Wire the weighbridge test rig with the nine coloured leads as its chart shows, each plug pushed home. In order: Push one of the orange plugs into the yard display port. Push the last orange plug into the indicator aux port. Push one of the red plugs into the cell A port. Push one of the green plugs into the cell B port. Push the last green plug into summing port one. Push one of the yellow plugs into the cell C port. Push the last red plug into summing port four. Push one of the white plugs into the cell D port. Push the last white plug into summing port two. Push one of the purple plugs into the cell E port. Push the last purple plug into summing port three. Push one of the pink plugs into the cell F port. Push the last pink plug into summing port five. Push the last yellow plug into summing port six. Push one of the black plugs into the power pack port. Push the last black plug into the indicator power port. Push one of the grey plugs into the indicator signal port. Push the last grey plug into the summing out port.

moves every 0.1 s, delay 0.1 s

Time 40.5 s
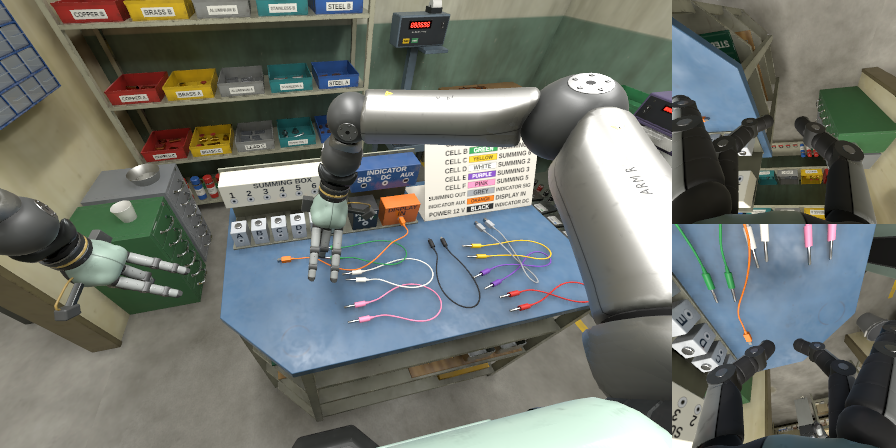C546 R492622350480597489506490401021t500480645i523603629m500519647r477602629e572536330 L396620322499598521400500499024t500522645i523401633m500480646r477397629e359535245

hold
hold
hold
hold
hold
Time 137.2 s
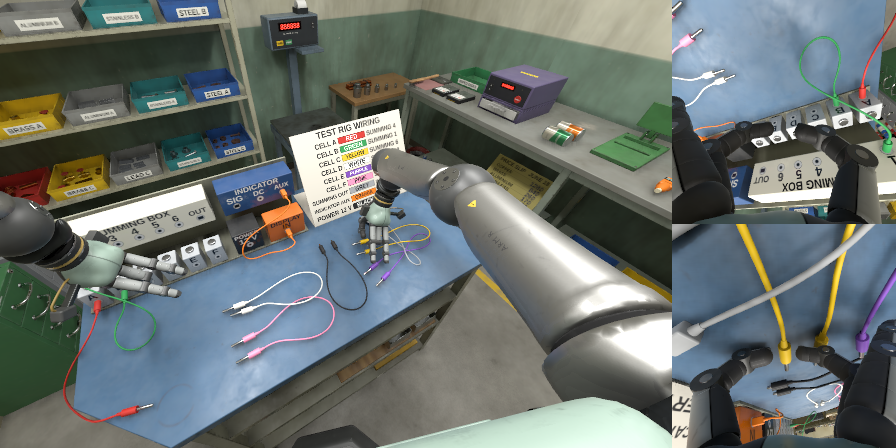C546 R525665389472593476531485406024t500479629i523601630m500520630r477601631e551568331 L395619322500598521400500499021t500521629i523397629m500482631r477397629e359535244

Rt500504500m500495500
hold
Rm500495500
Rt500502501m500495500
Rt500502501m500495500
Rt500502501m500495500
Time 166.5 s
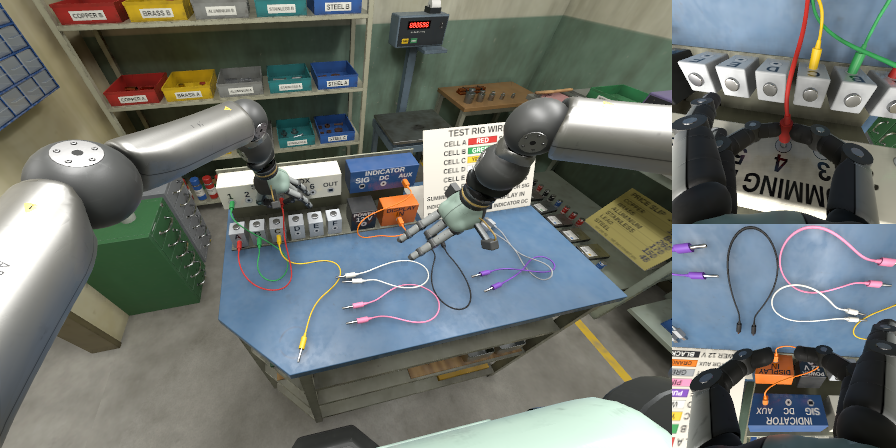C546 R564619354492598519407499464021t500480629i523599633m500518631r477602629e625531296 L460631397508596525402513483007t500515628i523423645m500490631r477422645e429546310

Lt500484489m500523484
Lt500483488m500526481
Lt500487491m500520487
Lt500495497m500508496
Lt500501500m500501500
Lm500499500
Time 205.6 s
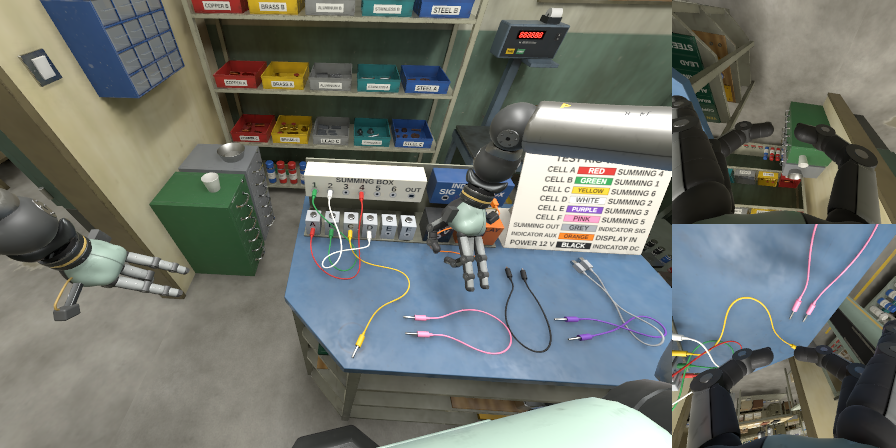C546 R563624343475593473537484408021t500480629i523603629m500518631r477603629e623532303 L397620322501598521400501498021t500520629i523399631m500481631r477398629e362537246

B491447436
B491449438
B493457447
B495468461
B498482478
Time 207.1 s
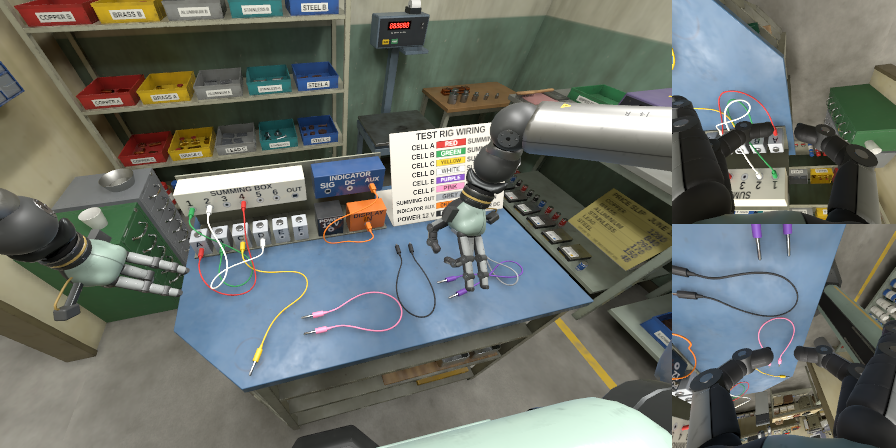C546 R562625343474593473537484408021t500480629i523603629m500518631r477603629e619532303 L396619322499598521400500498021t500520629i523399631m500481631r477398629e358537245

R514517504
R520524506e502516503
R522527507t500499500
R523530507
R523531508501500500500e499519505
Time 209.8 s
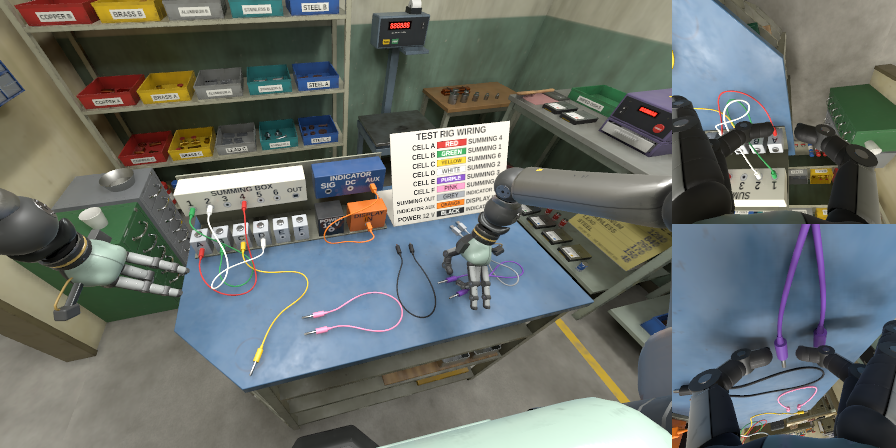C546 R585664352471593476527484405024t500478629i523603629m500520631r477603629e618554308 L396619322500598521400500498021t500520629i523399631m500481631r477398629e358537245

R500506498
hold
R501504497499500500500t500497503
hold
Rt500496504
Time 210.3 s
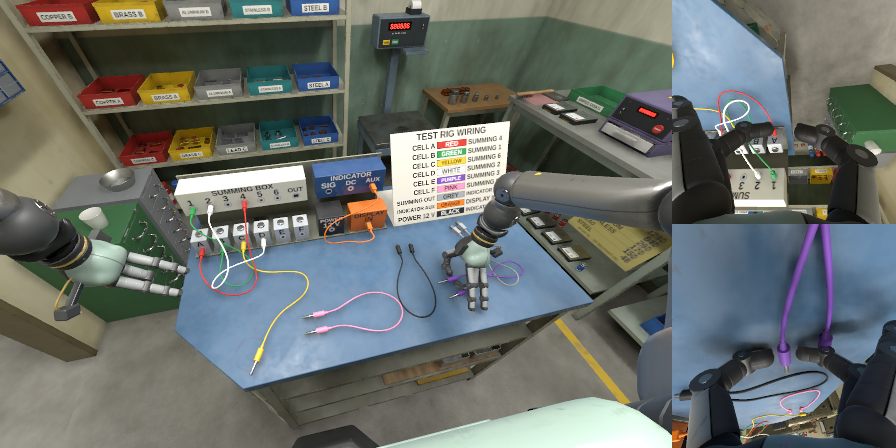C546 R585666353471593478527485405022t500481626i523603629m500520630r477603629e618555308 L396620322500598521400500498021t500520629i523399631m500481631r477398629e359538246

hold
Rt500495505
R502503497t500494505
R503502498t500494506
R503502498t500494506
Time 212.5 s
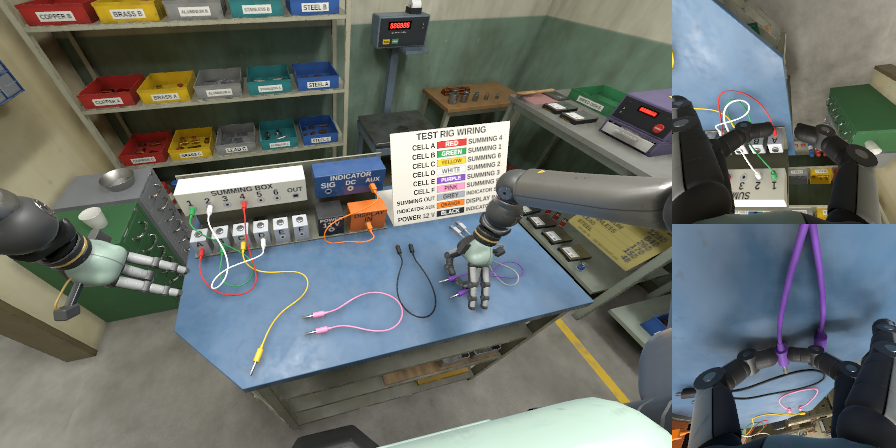C546 R586663352471593477527485405008t500485628i523596635m500510630r477596635e619555307 L396619322500598521400500498021t500520629i523399631m500481631r477398629e358537245

R499457499t500509496i500493504m500485492r500493505
R497448499501502499500t500507496i500493504m500487492r500493504
R494442499503504498500t500509495i500493504m500484490r500493504
R488441499505508497500t500511494i500493504m500482488e511478483
R481441500508511496500t500513492i500493504m500480485r500495503e511481482
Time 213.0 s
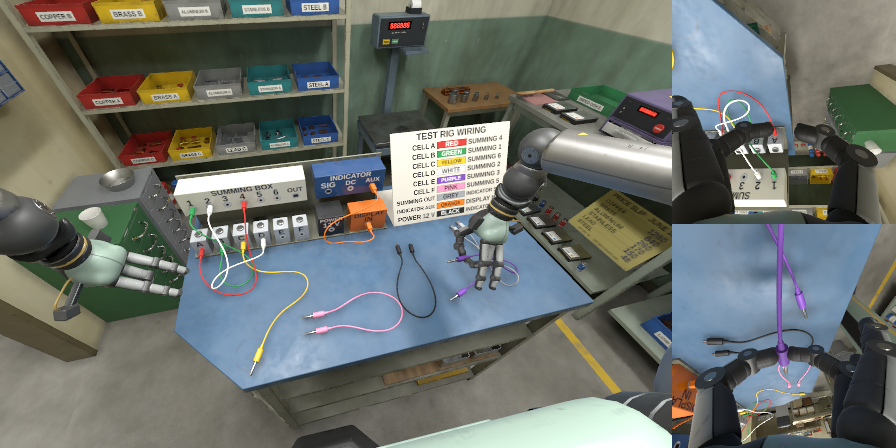C546 R584637353472594482522488403008t500485628i523585641m500510631r477586642e625546300 L396619322500598521400500498021t500520629i523399631m500481631r477398629e358537245

R477441500510514495500t500514491i500494503m500477483r500495502
R475442500511516495500t500516490m500475481e507483485
R474442501512517496500i500497501m500475480e503480489
R474443501512517497500r500497501e499478493
R473443501513517498500e496471494
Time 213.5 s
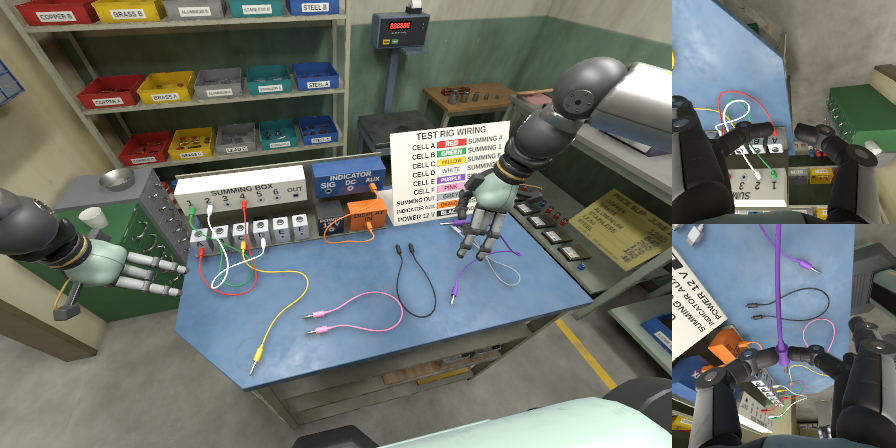C546 R571605355478597510493508401008t500486628i523578645m500511631r477580644e630536290 L396619322500598521400500498021t500520629i523399631m500481631r477398629e358537245

R474444500513517500500e492469496
R472445501512517501500e489465497
R471450502511516502500e485465501
R467457503509516504500e481467505
R463468505507516507500
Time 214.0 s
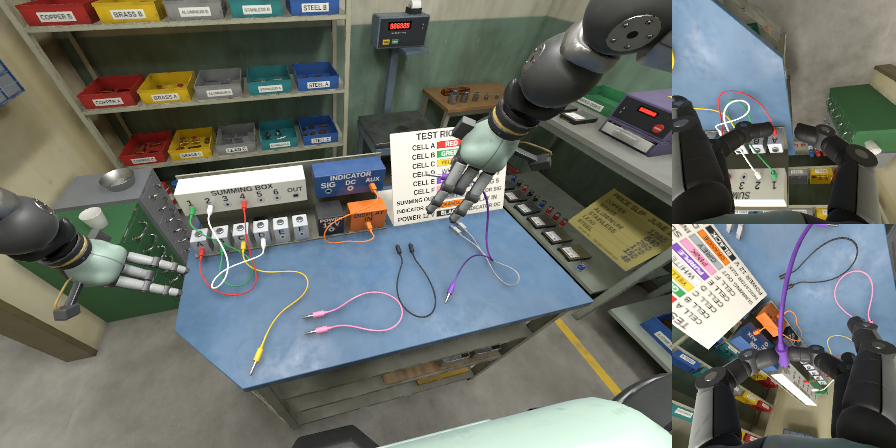C546 R555576357485592537462530412008t500486628i523577645m500511631r477578645e626519288 L396619322500598521400500498021t500520629i523399631m500481631r477398629e358538246

R459477507504517509500
R457483508502516511500
R455486509501515512500
R454488509500515512500e469482518
R455489508500516512500e467483517
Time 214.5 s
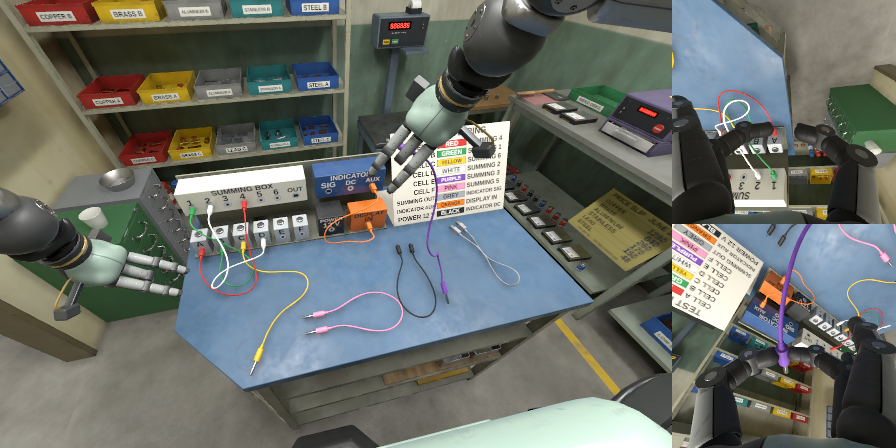C546 R532565362482586547433524430008t500486628i523577645m500511631r477578645e612507296 L396619322500598521400500498021t500520629i523399631m500481631r477398629e359537245

R455489508500515512500e467487517
R455491508500514512500e467491517
R457497507499513512500e468494517
R460509505498512511500e469499518
R465521503497510509500
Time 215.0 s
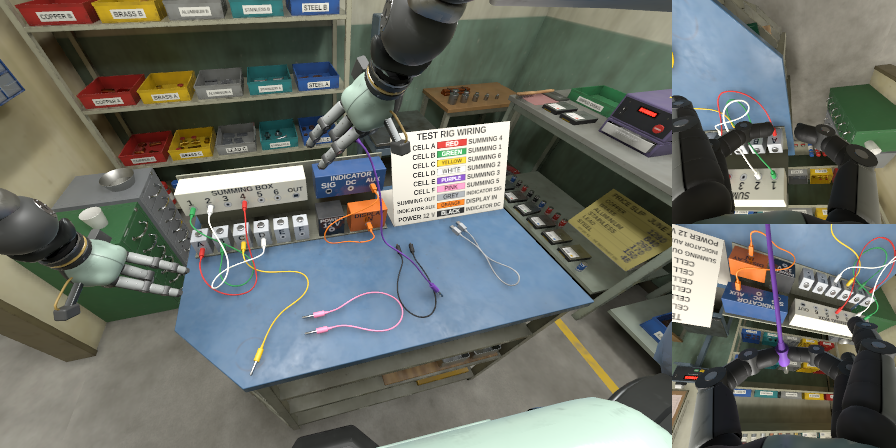C546 R507562367477583551413506452008t500486628i523577645m500511631r477578645e594499305 L396619322500598521400500498021t500520629i523399631m500481631r477398629e359538245

R470535500495507507500
R474546498494505506500
R476553497494504505500
R476555497494504504500
R476556496493504504500
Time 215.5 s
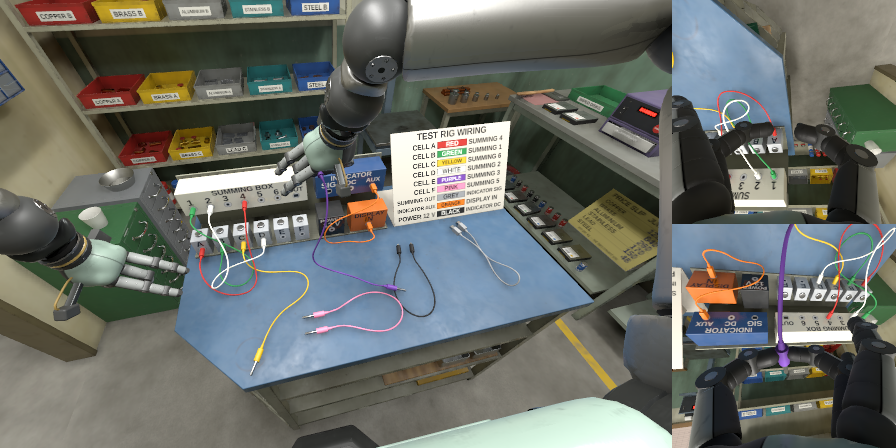C546 R490585367474585546407492463008t500486628i523577645m500511631r477578645e580507317 L396619322500598521400500498021t500520629i523399631m500481631r477398629e359537245

R475556496493504504500
R476555496494504504500
R476555496493504504500e474533516
R476556496493504504500e473534514
R477554497494504503500e473537512
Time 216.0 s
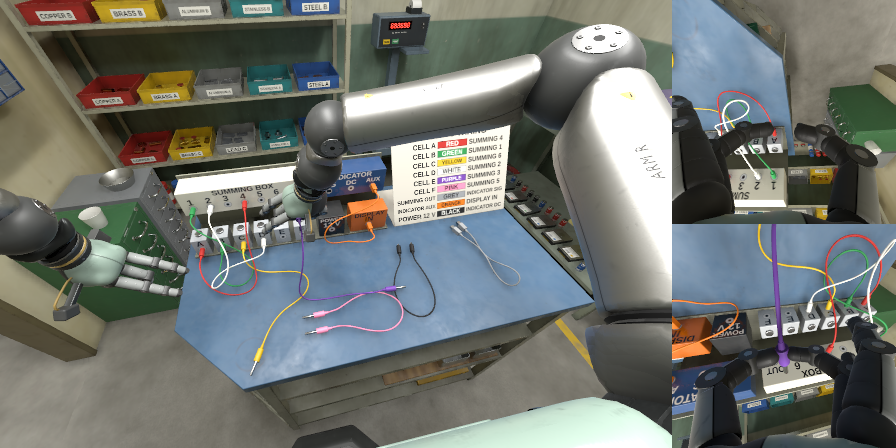C546 R476617366472589536406481473008t500486628i523577645m500511631r477578645e566525328 L396619322500598521400500498021t500520629i523399631m500481631r477398629e359537245

R478554498494504503500e473540510
R479551500494503503500e477537506
R484545503496502503500e479534504
R490538506498501502500e484529502
R494533509499501501500
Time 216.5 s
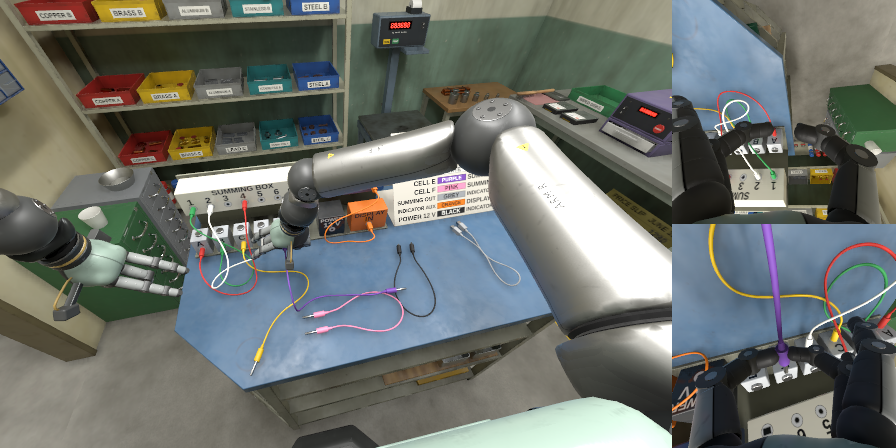C546 R465645366470591529405475481008t500486628i523577645m500511631r477578645e553544332 L396619322500598521400500498021t500520629i523399631m500481631r477398629e359538245

R497529511
R498523511
R499516508t500515489m500475482
R501508503t500512492i500499501m500480487r500498501
Rt500510495i500496502m500483490r500496502
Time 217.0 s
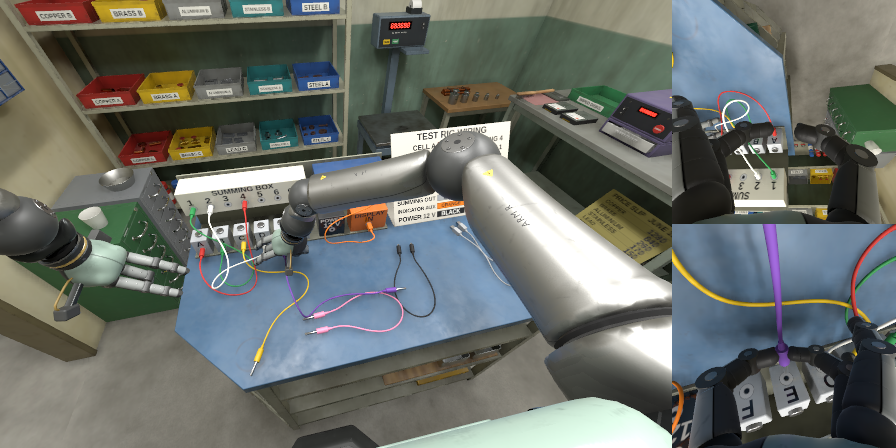C546 R463658372470591528405475482008t500486628i523577645m500511631r477578645e547555332 L396620322500598521400500498021t500520629i523399631m500481631r477398629e359537245

Rt500508496i500498501m500485491r500498501
R501499499
Ri500501499r500502499
hold
hold
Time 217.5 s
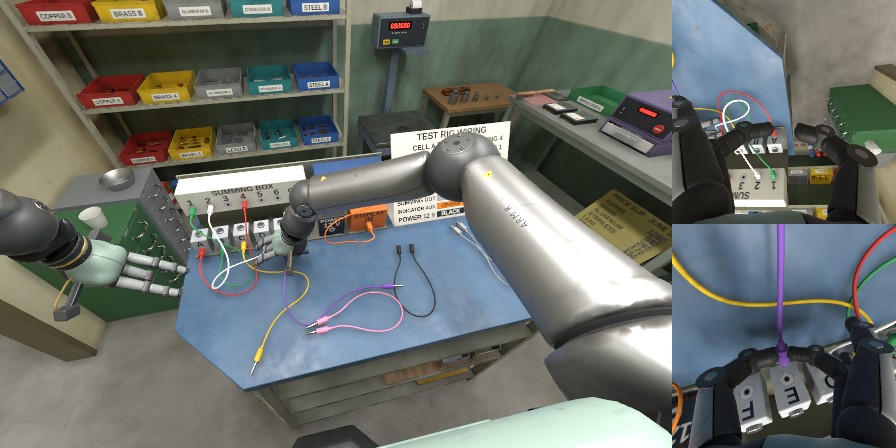C546 R463659372470591528405475481008t500485629i523575646m500510631r477576646e547555332 L396619322500598521400500498021t500520629i523399631m500481631r477398629e359537245

hold
hold
R502498499
hold
R502499500i500501500r500501500
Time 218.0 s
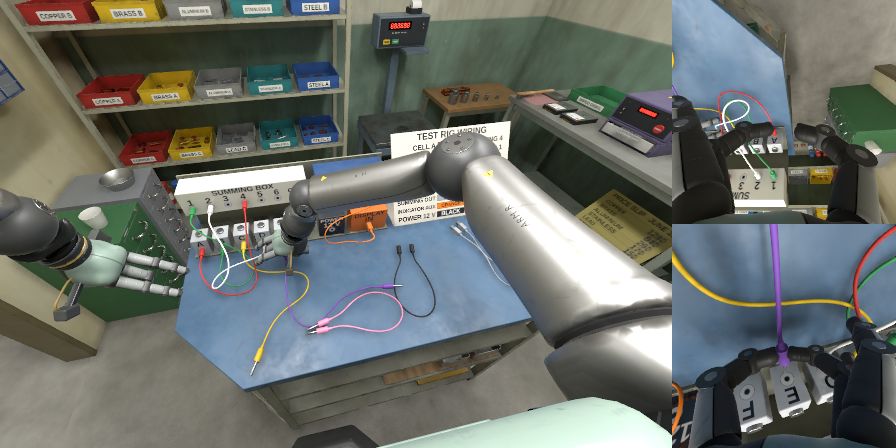C546 R463658372470591528405475482008t500485629i523576645m500510631r477577645e547555332 L396620322500598521400500498021t500520629i523399631m500481631r477398629e359537245

hold
hold
R500498504499500501500
R499496509499501501500
R498497510
R498498508
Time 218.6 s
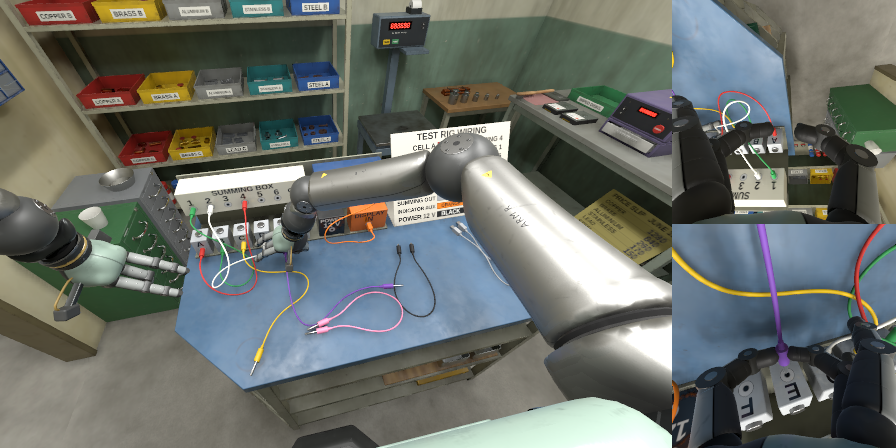C546 R463658375470591528405474482008t500485629i523577645m500510631r477578645e547556332 L396619322500598521400500498021t500520629i523399631m500481631r477398629e359537245

R499499508499500500500
R500499509500499500500t500510494m500483489
R500499509t500512493i500499500m500480487
R500499508500499500500t500513492m500478485
R500498506500499500500t500515491m500476483
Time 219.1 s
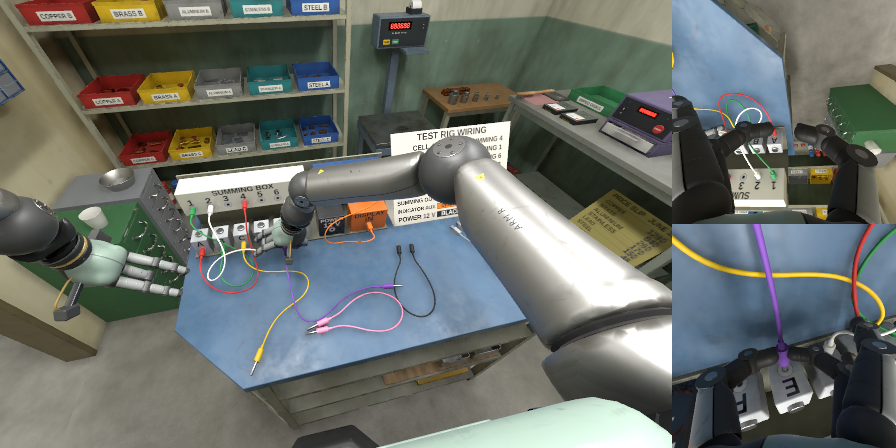C546 R462658379469591527405474481007t500485629i523579644m500510631r477578645e544556332 L396619322500598521400500498021t500520629i523399631m500481631r477398629e359537245

R501498504t500517489m500474480
Rm500473479
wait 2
Rt500516490i500501500m500475481r500502499
Rt500509494i500509495m500487490r500512494
Rt500500499i500515491m500501497r500520488
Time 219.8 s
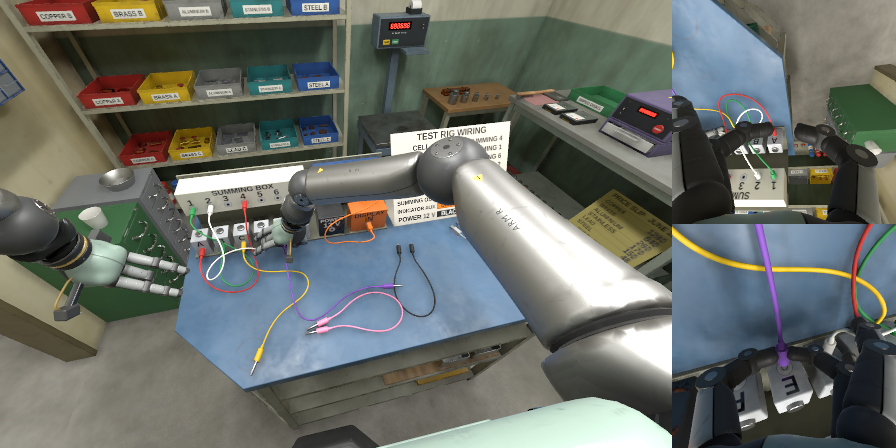C546 R462658380469591526406474480007t500485629i523581643m500510631r477579645e544557332 L396620322500598521400500498021t500520629i523399631m500481631r477398629e359537245

Rt500496500i500518488m500506499r500518488
Ri500518487m500507500r500514489
Rt500496501i500515488m500506501
R501499498t500498500i500508493m500503500
Ri500501500m500501500
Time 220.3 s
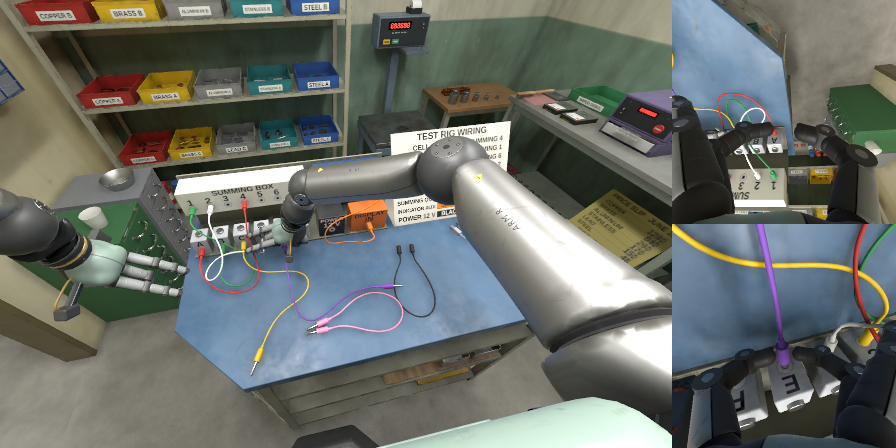C546 R462658380469591527405474480018t500482629i523605627m500517631r477601630e544557331 L396620322500598521400500498021t500520629i523399631m500481631r477398629e359537245

R503499493501500499500i500497502m500499500e496495500
R505499484502501496500i500497503e497493499
R505499482503501496500i500499501e497497500
R503499489t500501500i500502498
Ri500501499
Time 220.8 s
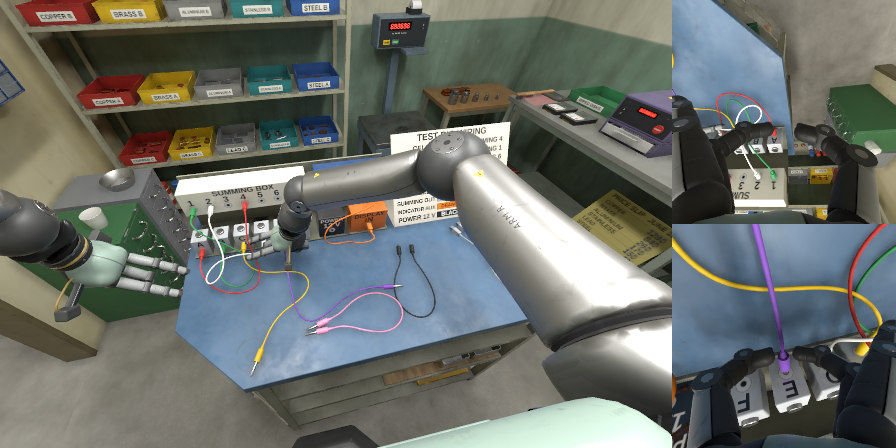C546 R463658375473592530404478481018t500481628i523602630m500517631r477602629e544554332 L396620322500598521400500498021t500520629i523399631m500481631r477398629e359537245

hold
Ri500501499
hold
Ri500502498
hold
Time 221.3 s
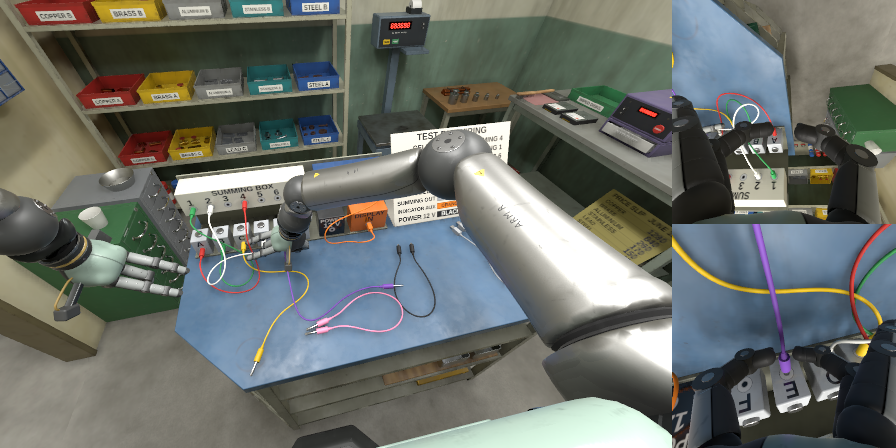C546 R463658375473592530404479481017t500482628i523601630m500516631r477602629e544554331 L396620322500598521400500498021t500520629i523399631m500481631r477398629e359537245

hold
hold
Rt500502500i500502498m500498500
Rt500505500m500495500
hold
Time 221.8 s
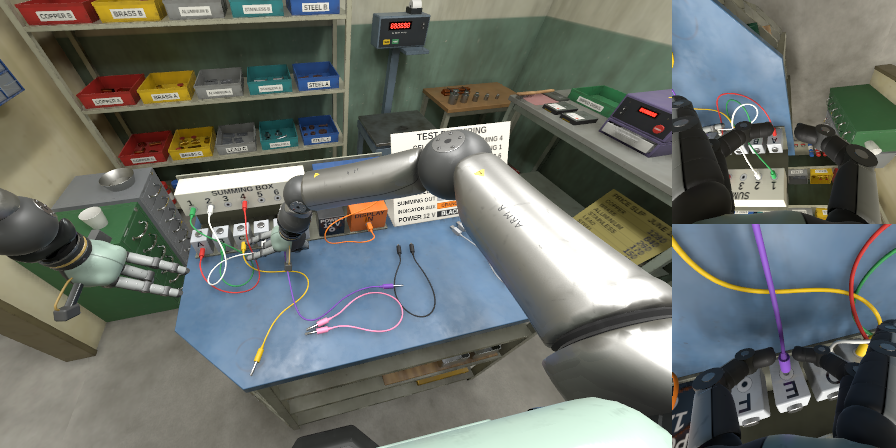C546 R463658375473592530404479481015t500483628i523601631m500516631r477602629e544554331 L396620322500598521400500498021t500520629i523399631m500481631r477398629e359537245

Rt500501500i500502498m500499499
Rt500504498i500500499m500492496r500497502
Rt500500501i500502498m500499500r500501500
Rt500501499m500497499r500501500
Rt500506497i500501499m500491496r500498502
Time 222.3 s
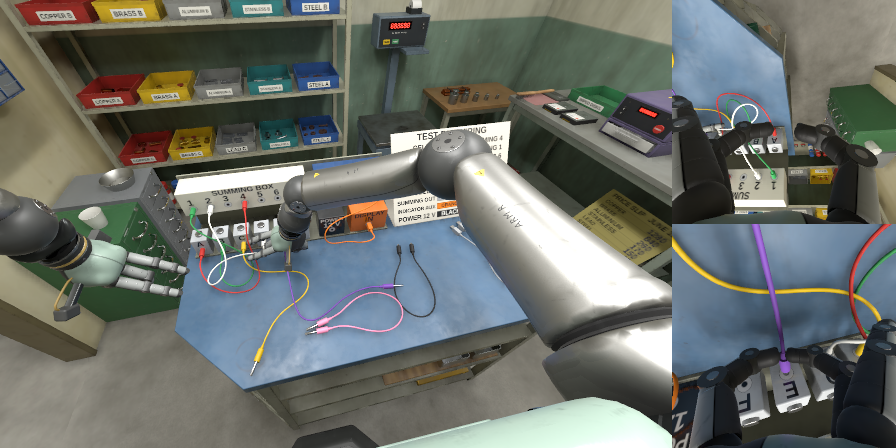C546 R463658375473592530404478481005t500487628i523599633m500509629r477602630e544554331 L396620322500598521400500498021t500520629i523399631m500481631r477398629e359537245

R501499500t500500501i500504496m500502501r500500499
R500499505500501499500r500501499
R499499509i500504496m500506504r500503498
R497499511m500503502
R497499514r500503497
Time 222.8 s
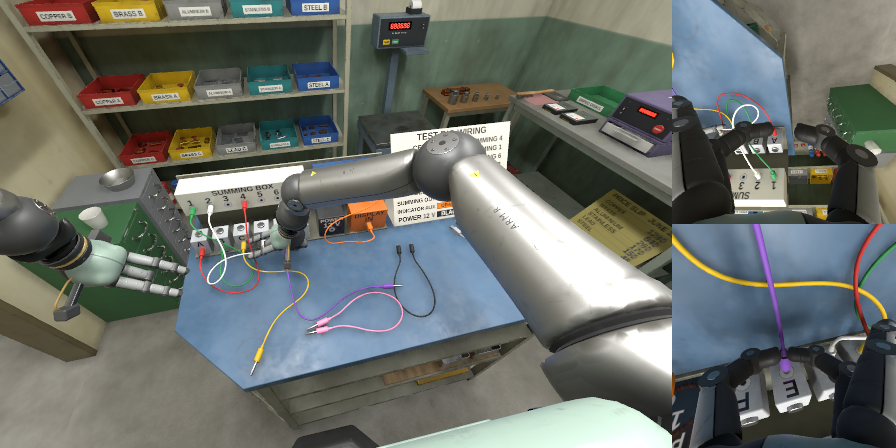C546 R462658377475592529404480481006t500488628i523598633m500511631r477600631e542555331 L396619322500598521400500498021t500520629i523399631m500481631r477398629e359537245

R498498517r500502498
R498498516i500507494
R499499510
R500498507i500504496
R500498503t500499503
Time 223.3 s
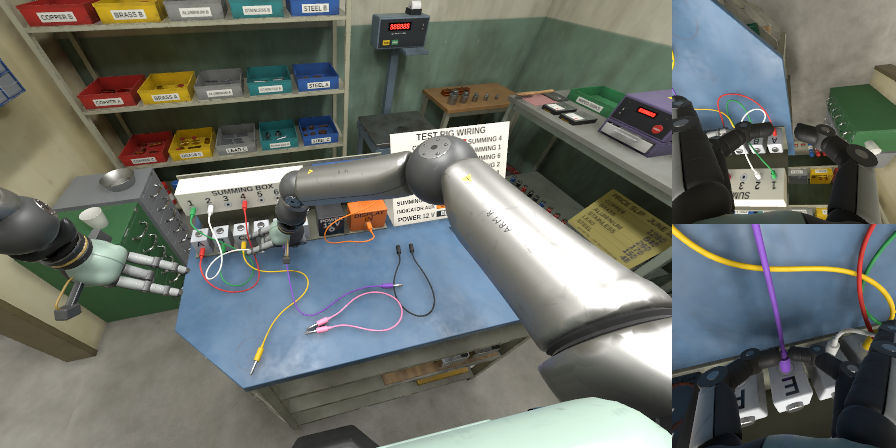C546 R461658381475592529404480481006t500488627i523602629m500512631r477602629e539556331 L396619322500598521400500498021t500520629i523399631m500481631r477398629e359538246

R501498499
Rt500499503i500503497
hold
Ri500505495
hold
